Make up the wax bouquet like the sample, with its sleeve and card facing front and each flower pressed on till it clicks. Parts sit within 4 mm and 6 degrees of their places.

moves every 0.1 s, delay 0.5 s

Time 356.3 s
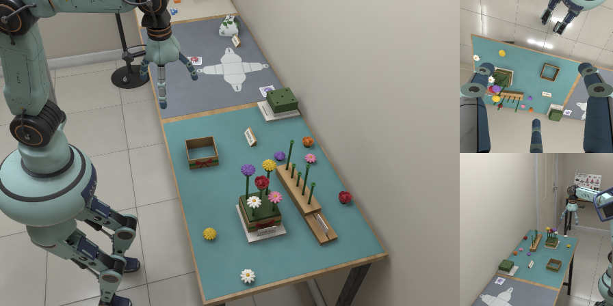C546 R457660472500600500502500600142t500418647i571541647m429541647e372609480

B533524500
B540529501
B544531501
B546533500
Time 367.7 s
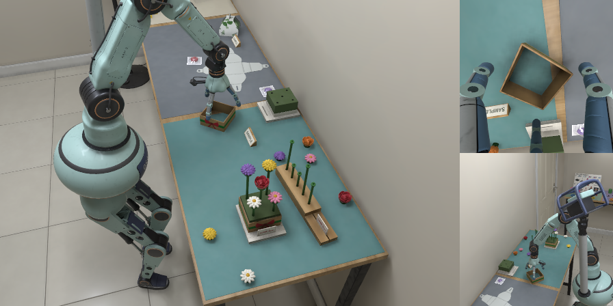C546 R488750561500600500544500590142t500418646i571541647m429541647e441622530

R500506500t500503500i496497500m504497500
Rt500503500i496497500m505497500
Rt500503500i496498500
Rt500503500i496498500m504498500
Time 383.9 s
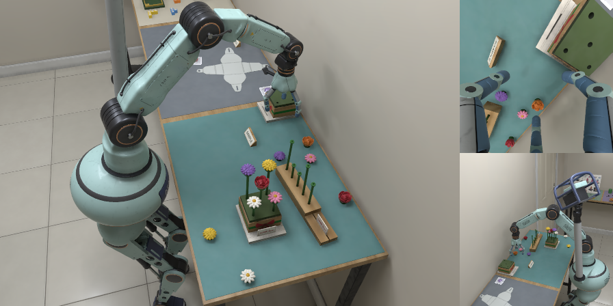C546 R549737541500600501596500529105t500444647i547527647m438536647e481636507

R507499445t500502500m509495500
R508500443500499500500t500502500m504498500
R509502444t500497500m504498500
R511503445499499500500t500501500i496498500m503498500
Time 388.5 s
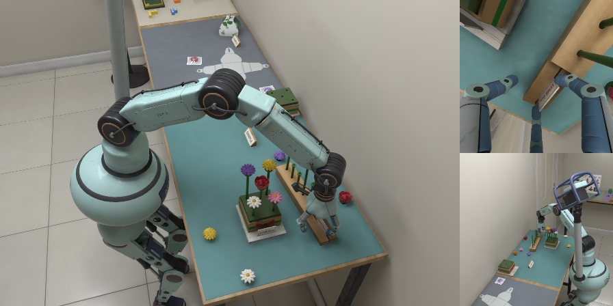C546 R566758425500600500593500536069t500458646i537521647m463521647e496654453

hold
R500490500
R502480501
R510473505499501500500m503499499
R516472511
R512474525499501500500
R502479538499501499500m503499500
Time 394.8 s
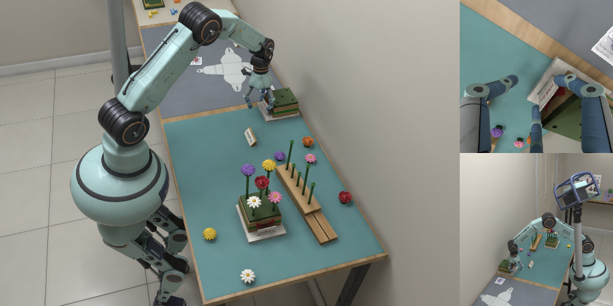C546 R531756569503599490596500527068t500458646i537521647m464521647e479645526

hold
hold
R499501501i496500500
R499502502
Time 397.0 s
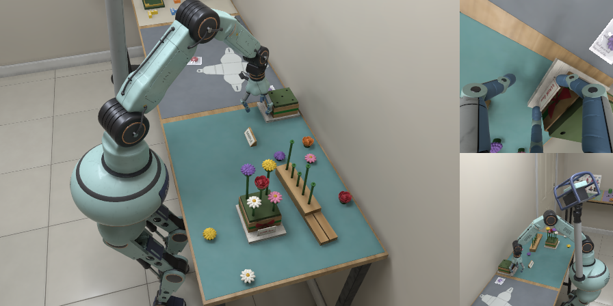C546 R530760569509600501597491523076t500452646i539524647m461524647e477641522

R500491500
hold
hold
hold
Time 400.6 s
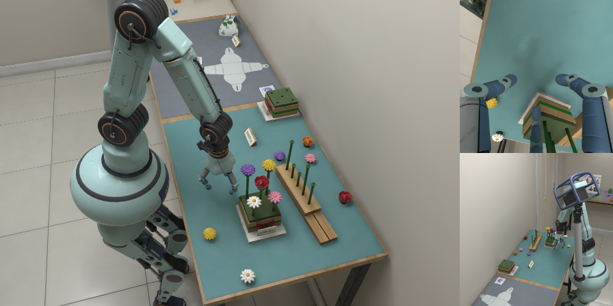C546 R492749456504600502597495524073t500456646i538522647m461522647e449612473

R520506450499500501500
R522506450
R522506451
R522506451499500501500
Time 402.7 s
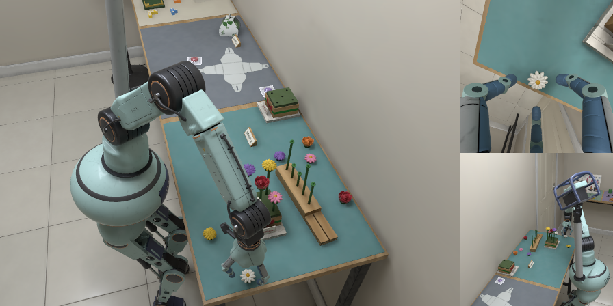C546 R512756386500600500597500524072t500456646i538522647m462522647e470636436

R500501500t500505500i495497500m505497500
Rt500505500i495497500m505497500
Rt500505500i495497500m505497500
Rt500505500i495497500m505497500
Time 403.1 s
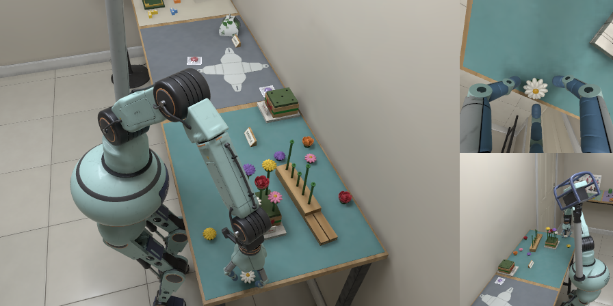C546 R512763387500600500597500524059t500463646i532519647m468519647e473640434

Rt500505500i495497500m505497500
Rt500501500i499499500m502499500
Rt500504498i494496497m507496497
Rt500508497i489493495m512493495
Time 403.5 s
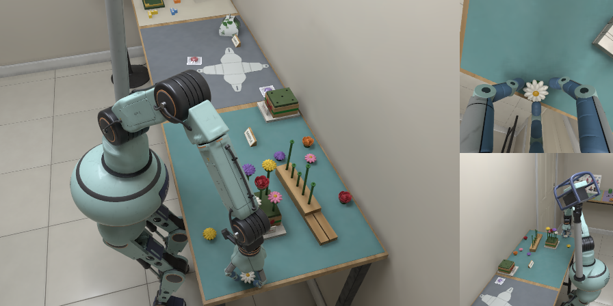C546 R512764387500600500597500524046t500469646i527516647m473515647e473640434

Rt500512495i485492493m515491492
R500498500m514491493
R501489501500499500500t500508497i491495496m509494496
R503478503500497500500
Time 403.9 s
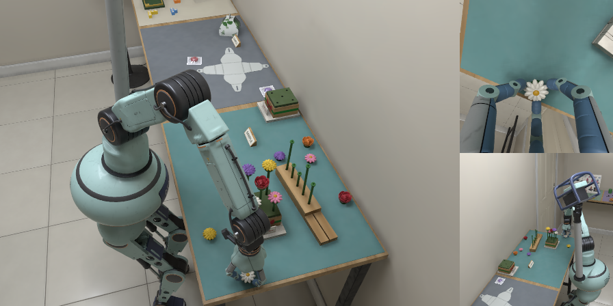C546 R512764387500600500597500524040t500472647i524514647m476514648e473640434

R511468512500494500500
R520463521500491500500
R526464528500488500500
R529467531500487500500
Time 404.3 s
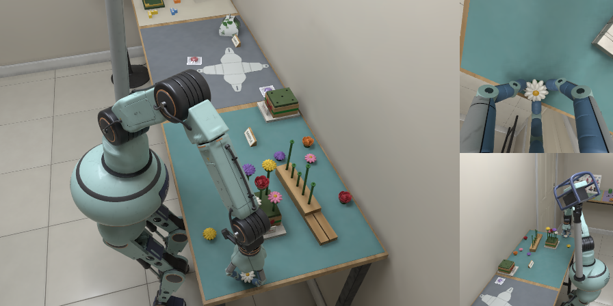C546 R512763387500600500597500524037t500473646i523513646m477513646e473640434

R530471532500486500500
R530472533500485500500t500509497i489494496m510493496
R530472534500484500500
R529473535501484500500m511492495
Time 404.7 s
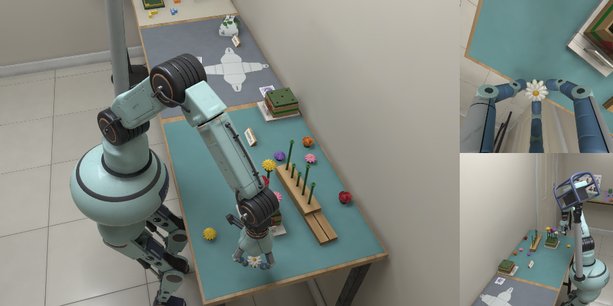C546 R519749394500600500594500535038t500473646i523513646m477514646e471634440

R528475538501484500500
R525479540500484500500t500510497i489493496m512492495
R520486545500484500500
R515491550501484500500i488492495m513492494
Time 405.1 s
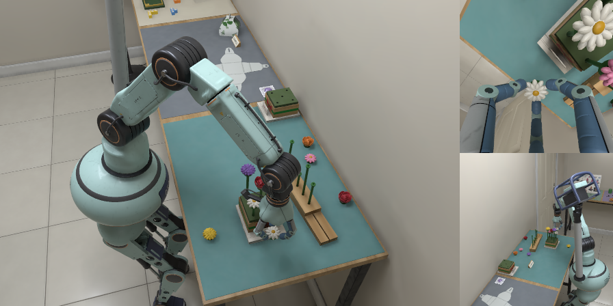C546 R532736408500600499584500555038t500473646i523513646m477513646e471629450

R507497552501485500500
R500502552501485500500
R498506552500486500500
R501510551500488500500t500511496
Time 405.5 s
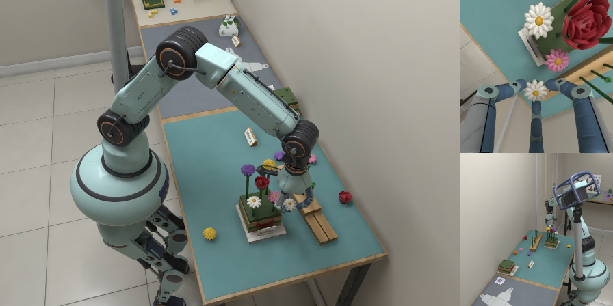C546 R543726425500600499568501574037t500473646i523513646m477513646e473627458

R512511544501490500500m513491495
R523511534501492500500
R528508520501495500500
R526504508
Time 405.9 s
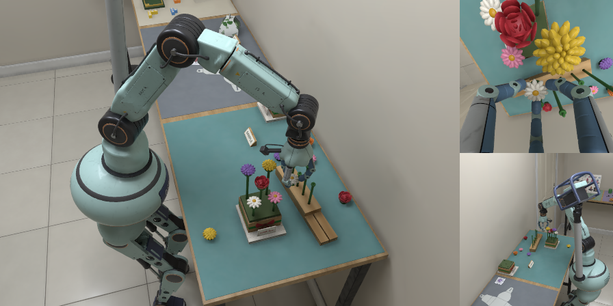C546 R546725447500600500549500587037t500472647i523513646m477513646e472625468

R516502502
hold
hold
hold
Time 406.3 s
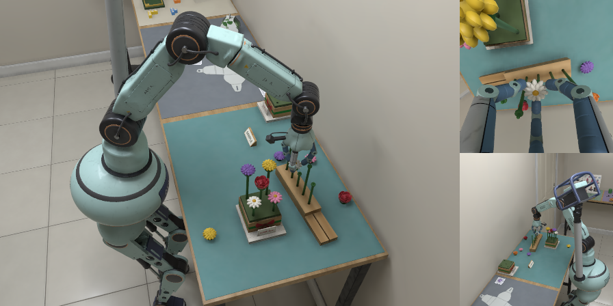C546 R553730465500600500536501593037t500472646i523513646m477513647e476627474

hold
hold
hold
R496505500
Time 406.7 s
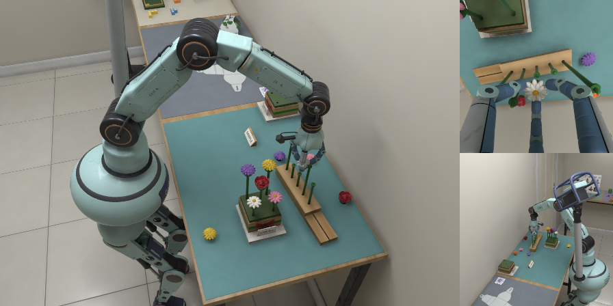C546 R558731466499600500535500594037t500472646i523513646m477513647e481631474

R493511501
R495514501
R499514501
R500511500
R500508500
R500504500
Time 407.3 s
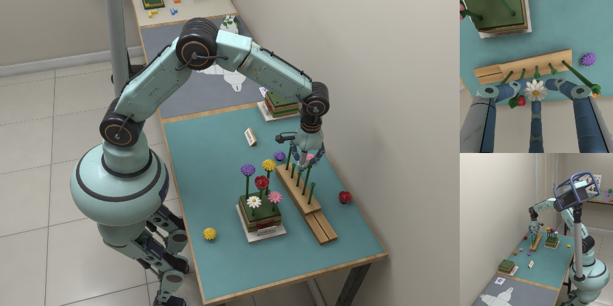C546 R558731466500600500536500593037t500472646i523513646m477513647e481631474

R500502500
hold
hold
R500501500
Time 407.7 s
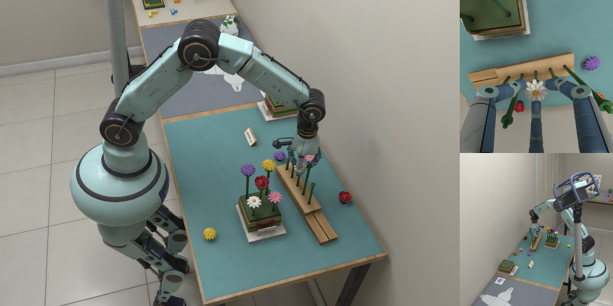C546 R557737466500600500536500593037t500472646i523513646m477513647e482632474

R500502500
R500505500
R500508500t500512496m512490494
R500509500
R500511500
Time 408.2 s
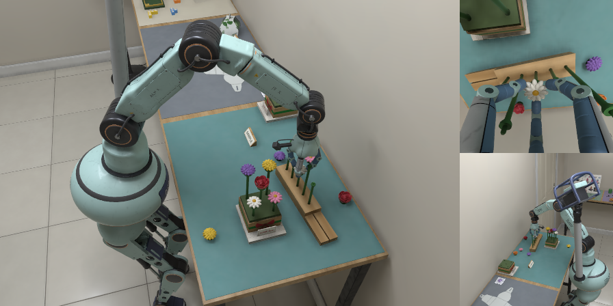C546 R557738466500600500536500593037t500472646i523513646m477513647e483632474

hold
Rt500511496i487492495m514492494
hold
hold
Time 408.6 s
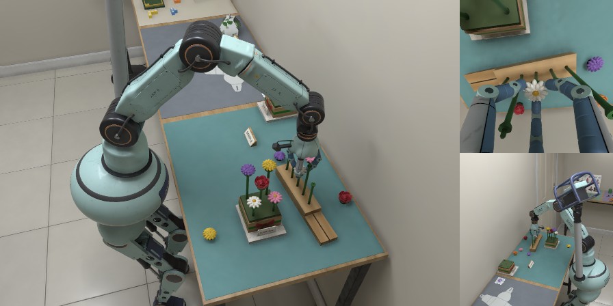C546 R557739466500600500536500593037t500473646i523513646m477513647e483633474

R500497501
R500484501
R501468501
R501458504
R505463517
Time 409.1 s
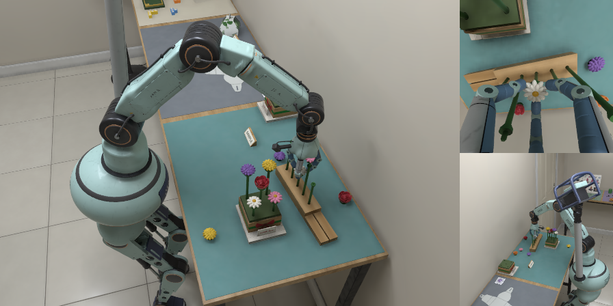C546 R557740466500600500536500593037t500472646i522513646m477513646e483633474

R510472530
R509482541
R504488549
R498494551
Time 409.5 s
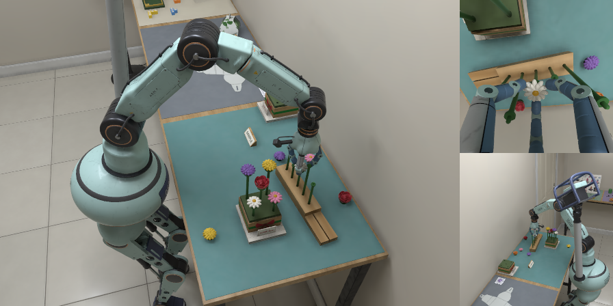C546 R557733466500600500536500593037t500472646i522513646m477513646e481631474

R493498552
R490500551
R490500551
R490500551
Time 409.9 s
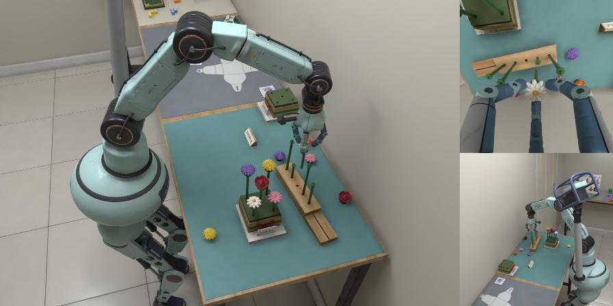C546 R559721475500600500536500593037t500472646i522513646m477513646e478628479

R490500551
R491500551
R491500552
R490501552
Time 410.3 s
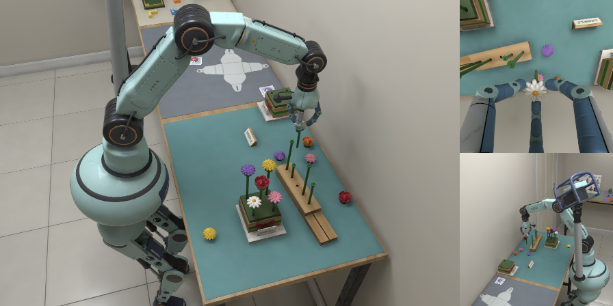C546 R558718500500600500536500593037t500472646i522513646m477513646e477628487

R490500551
R490501552
R491501551
R491501551
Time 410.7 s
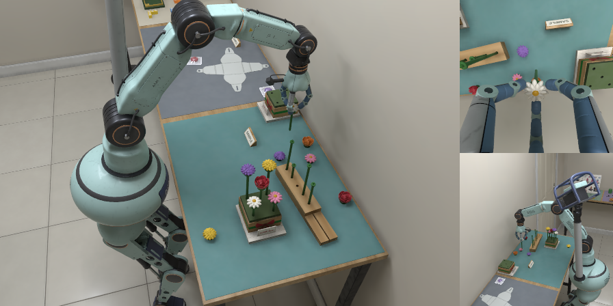C546 R554718522500600500536500593037t500472646i522513646m477513646e476628496

R491500551
R491500552
R492500549
R493500542
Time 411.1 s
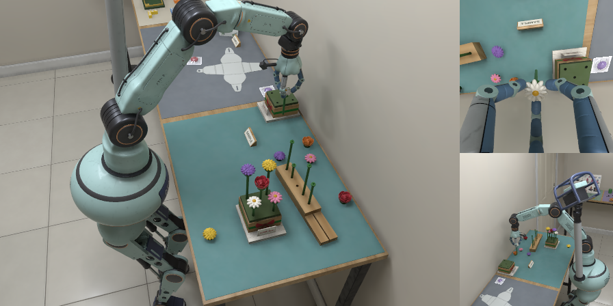C546 R550718545500600499536501593037t500472646i522513646m477513646e477632506

R494500531
R497500516
Ri486493494
hold
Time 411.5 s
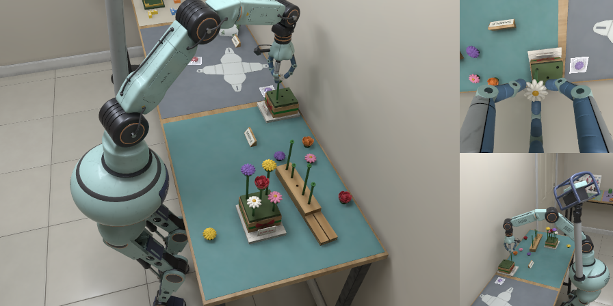C546 R546719565500600499536501593037t500472646i522513646m477513646e478638517

hold
R500500500
hold
hold
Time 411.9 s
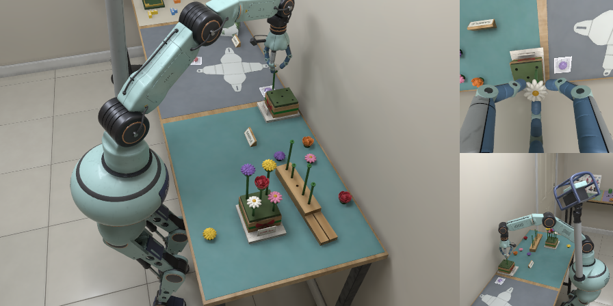C546 R544719581500600499535501593037t500472646i522513646m477513646e479645525

R499503500
R498506501499500501500
R498508501
R499509500
R499509499
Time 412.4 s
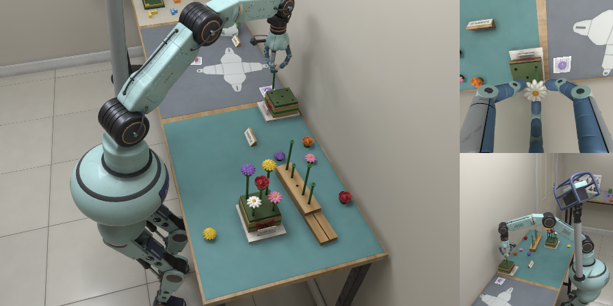C546 R544719581500600500535500593037t500472646i522513646m477513646e479645525

R500508499
R500505500
hold
hold
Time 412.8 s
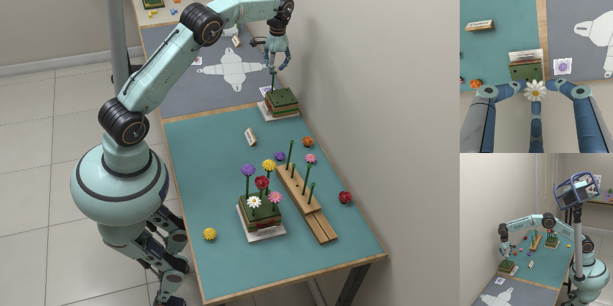C546 R543721582499600499535501593037t500472646i522513646m477513646e480645526

R500500500
R500502500
R500509500
R500516500
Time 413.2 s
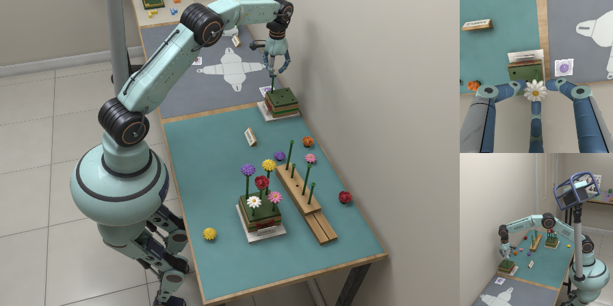C546 R543724581499600499536501593037t500472646i522513646m477513646e480646526

R500518500
R500515500
R500511500
R500509500
hold
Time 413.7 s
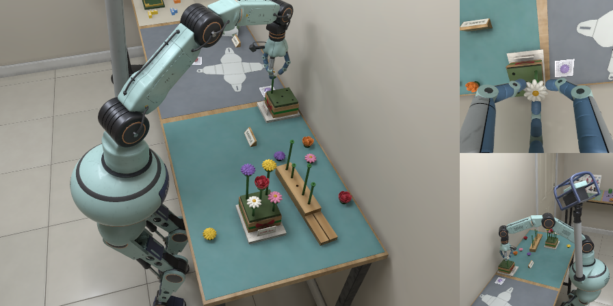C546 R543727581499600499535501593037t500472646i522513646m477513646e480646526

R500502500
hold
hold
R500501501t500508497i490493495m510494496
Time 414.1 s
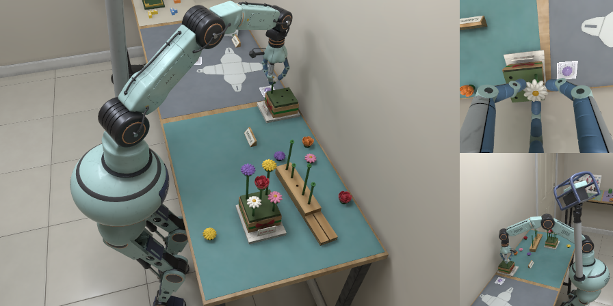C546 R543733581499600499536501593037t500472646i522513646m477513646e481648527

R500500501t500503499i496498499m504498499
R500500500t500499500i501501500m499501500
Rt500497500i503502500m497502500
Rt500495500i504502500m496502500
Rt500489500i511506500m490506500
Rt500492500i509505500
Rm494504500
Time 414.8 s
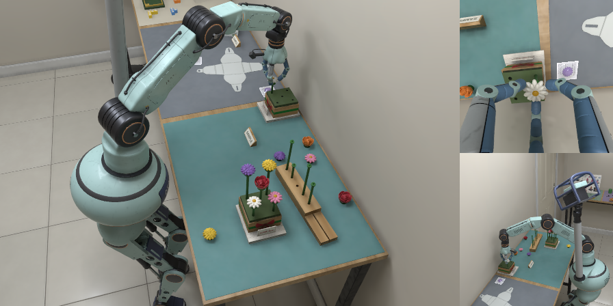C546 R543733582499600499536501593039t500472646i523513646m476513646e481648527

R500498500t500496500i505503500m495503500
R500488500t500495500i505503500m495503500
R501478499t500495500
R503475491
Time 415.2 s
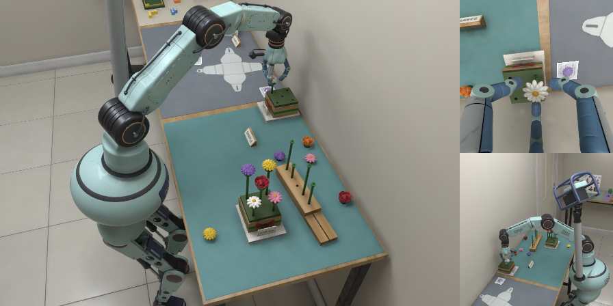C546 R543733581499600499535501593054t500464646i529517646m470517646e481648527

R508477481
R513487467i501500500
R518498457
R519510453
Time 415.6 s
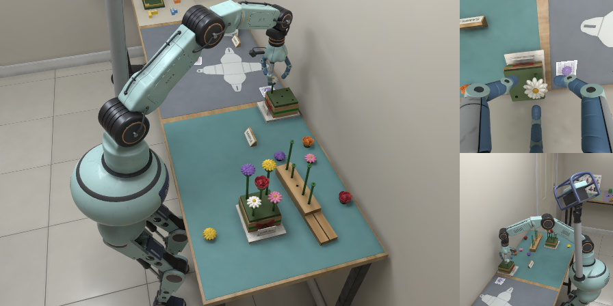C546 R543730581499600499535501593068t500458646i536521646m463521646e481648526

R518518453
R518521454
R519522454
R518522454
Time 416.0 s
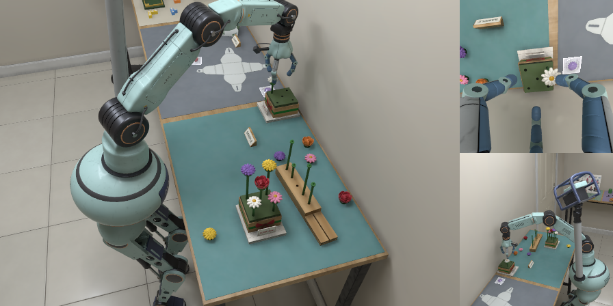C546 R547723571499600499535501593072t500456646i538522646m462522646e480643521

R518523454
R518523456500500499500
R518523455
R517523455
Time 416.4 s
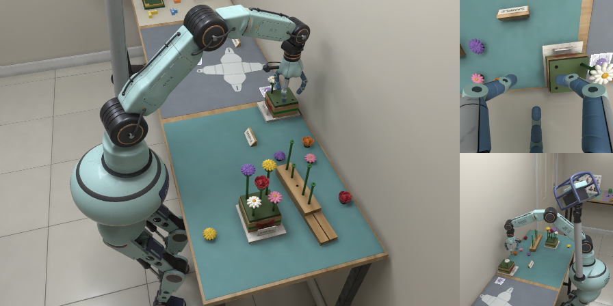C546 R555730551499600500535501593072t500456646i538522646m462522646e484641512

R517523456
R517523456
R517523457
R514518464
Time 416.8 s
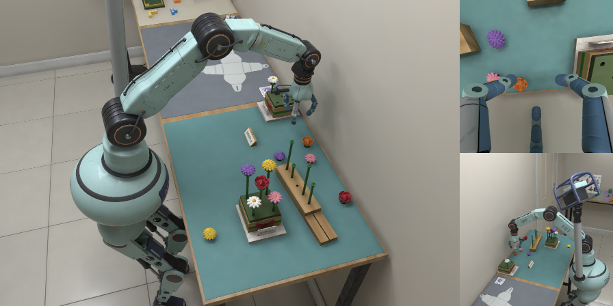C546 R563740531499600500535500594072t500456646i538522646m462522646e489642504

R511513474
R506507486
R502502495
hold
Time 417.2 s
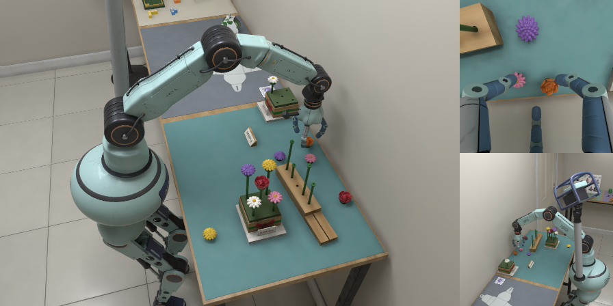C546 R570750511499600500535500594072t500456646i538522646m462522646e495647495

hold
hold
hold
hold
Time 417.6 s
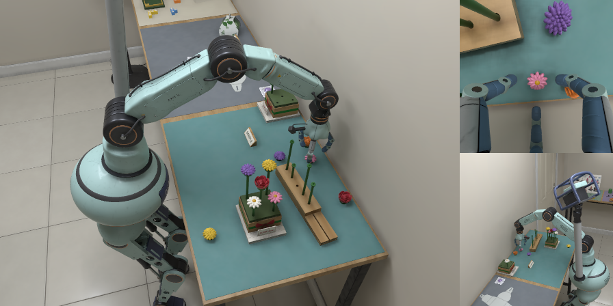C546 R574755502499600500535500593072t500456646i538522646m462522646e499652490

R499507501t500505500i496498500m504498500
R499514502
R500518502m504498500
R500518501t500504500i496498500m504498500
R500513500t500504500i496498500m504498500
R500508500t500504500i496498500m504497500
R500503500t500504500i496498500m504497500
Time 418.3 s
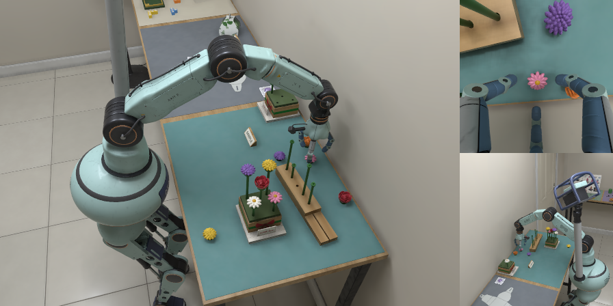C546 R574756502500600500535500593071t500457646i538522646m462522646e499652490

Rt500504500i496498500m504497500
Rt500504500i496498500m504498500
Rt500504500i496498500m504498500
Rt500504500i496498500m504498500
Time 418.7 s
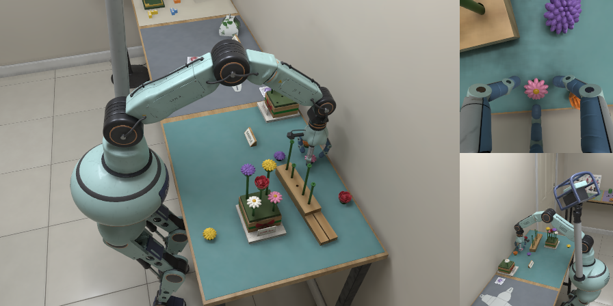C546 R574763502499600500535501594060t500462646i533519646m467519646e501656491

Rt500504500i496497500m504498500
Rt500504500m504498500
Rt500504500i496498500m504498500
Rt500501500i499499500m501499500
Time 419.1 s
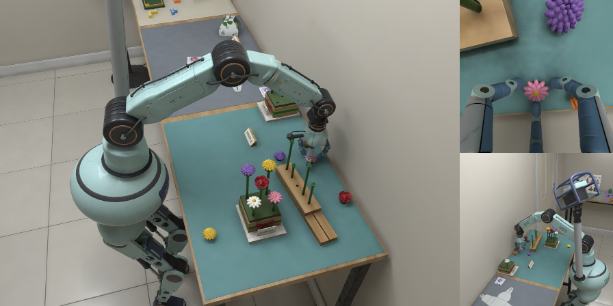C546 R574764502500600500535501593051t500467646i529517646m471517646e501656491

Rt500504499i494496498m506496498
Rt500508497i489493495m511493495
Rt500511496i486492494m514492494
hold
